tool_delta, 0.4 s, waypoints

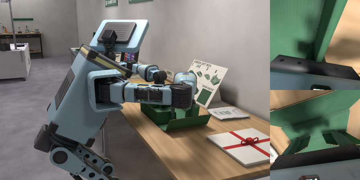R 263 537 1368, 0 100 1, -95 0 -31, 110. L 159 589 1666, 0 100 1, -33 -1 94, 9. Base. Camera 1404, 0 27 96, 100 1 0

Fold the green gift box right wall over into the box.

R500500540500500500500 L502501510496500500492 B501500500
